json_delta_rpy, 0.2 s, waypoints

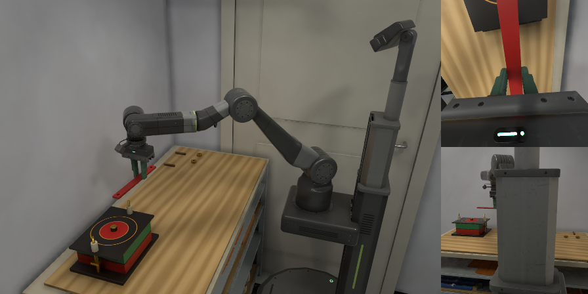R 678 322 222, 0 -1 -100, 100 -7 0, 25. Base. Camera 27 1340 896, 28 -86 -43, -95 -32 0

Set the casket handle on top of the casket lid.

{"arm": {"position": {"x": -1.0, "y": 13.0, "z": -15.2}, "rotation": {"roll": 0.4, "pitch": 0.1, "yaw": 4.5}, "grip": 0.00}, "base": {"forward": 0.0, "left": 0.2, "turn_left": 0.0}}
